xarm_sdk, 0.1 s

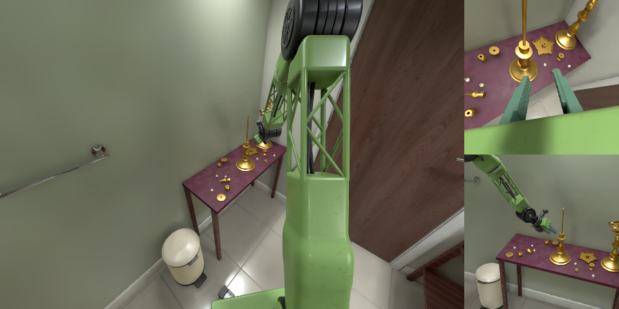R 877 -118 980, 72 -6 -69, 30 -87 38, 42. Base. Head -9 35. Camera 27 181 1504, 81 -12 -58, -15 -99 0
arm.set_servo_cartesian([877.5, -117.8, 979.9, 150.9, -37.9, 37.6])
arm.set_gripper_position(340)
base.move(0.0, 0.0, 0.0)
head.move(-8.6, 35.5)

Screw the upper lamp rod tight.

arm.set_servo_cartesian([878.3, -119.5, 1016.8, 151.8, -29.1, 40.1])
base.move(-0.1, -0.1, 0.0)
head.move(-8.5, 35.5)
